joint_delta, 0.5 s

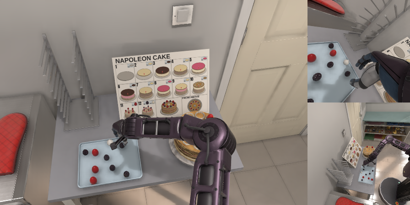R joints 105 16 -121 94 70 -36 57, 544 58 917, 0 0 -100, 81 59 0, 35, tips 13 16 104, 20 64 105, 6 63 105, -8 34 55, -18 33 50. Torso joints 630. Base. Camera 43 -89 1721, 65 3 -76, 3 -100 -1

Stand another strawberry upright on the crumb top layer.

R394325565345438424565499t500501500m500500500r500500499l500500500 B500500500
